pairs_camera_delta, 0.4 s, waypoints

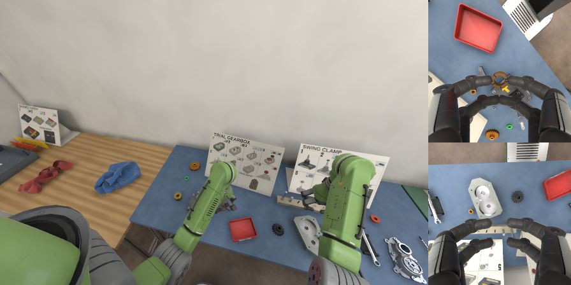R 408 263 620, 0 74 67, -97 -16 18, 22, tips 18 -19 131, 18 19 130, -18 19 130, -18 -19 131. L 31 295 716, -1 74 68, -86 34 -37, 22, tips 19 19 131, 18 -19 130, -18 -6 131, -18 6 131. Base. Camera 842, 0 -74 -67

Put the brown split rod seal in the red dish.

R: position x=+0 y=+0 z=+1 thumb thumb_x=+0 thumb_y=+0 thumb_z=+0 index index_x=+0 index_y=+0 index_z=+0 middle middle_x=+0 middle_y=+0 middle_z=+0 ring ring_x=+0 ring_y=+0 ring_z=+0 | L: position x=+86 y=+99 z=+16 rotation rx=-0.1 ry=+13.7 rz=+11.9 grip=-15 thumb thumb_x=+0 thumb_y=-2 thumb_z=-1 index index_x=+0 index_y=+4 index_z=-2 middle middle_x=+0 middle_y=+5 middle_z=-2 ring ring_x=+0 ring_y=-5 ring_z=-2 | base forward=+0 left=+0 turn_left=+0.0
